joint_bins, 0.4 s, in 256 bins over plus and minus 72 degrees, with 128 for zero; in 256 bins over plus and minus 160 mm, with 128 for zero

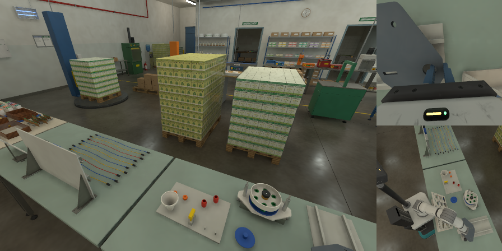R joints 57 45 114 -1 22 -128, 320 -402 53, -1 0 -100, -95 30 1, 20. Torso joints 599. Base. Camera 14 163 838, 87 14 -48, 15 -99 0

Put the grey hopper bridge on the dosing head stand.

122 109 131 128 144 134 0 128 128 128 128
